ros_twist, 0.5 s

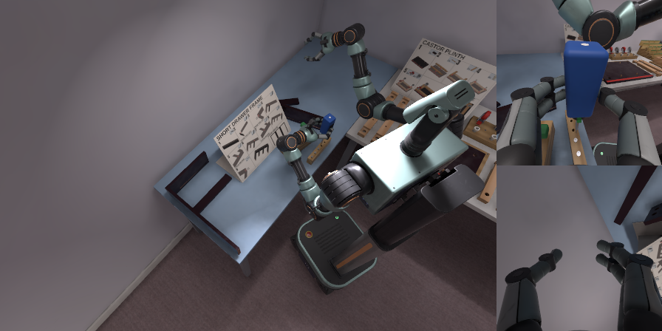R 737 -119 375, 69 37 -62, -72 28 -64, 51, tips 0 -34 145, 12 34 147, -12 33 147. L 398 -4 238, 5 -97 -22, -100 -6 2, 35, tips 0 28 146, 12 -24 145, -12 -24 145. Base. Camera -111 643 1253, 44 -20 -87, -49 -87 -4

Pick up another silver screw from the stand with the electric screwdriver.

right_twist: {linear: {x: 0.000, y: 0.000, z: 0.000}, angular: {x: 0.00, y: 0.00, z: 0.00}}
right_gripper: {position: 0.051}
right_thumb: {thumb_x: 0.000, thumb_y: 0.000, thumb_z: 0.000}
right_index: {index_x: 0.000, index_y: 0.000, index_z: 0.000}
right_middle: {middle_x: 0.000, middle_y: 0.000, middle_z: 0.000}
left_twist: {linear: {x: 0.001, y: 0.001, z: -0.015}, angular: {x: 0.01, y: -0.01, z: 0.00}}
left_gripper: {position: 0.020}
left_thumb: {thumb_x: 0.000, thumb_y: 0.000, thumb_z: 0.000}
left_index: {index_x: 0.000, index_y: 0.000, index_z: 0.000}
left_middle: {middle_x: 0.000, middle_y: 0.000, middle_z: 0.000}
cmd_vel: {linear: {x: 0.000, y: 0.000}, angular: {z: 0.000}}
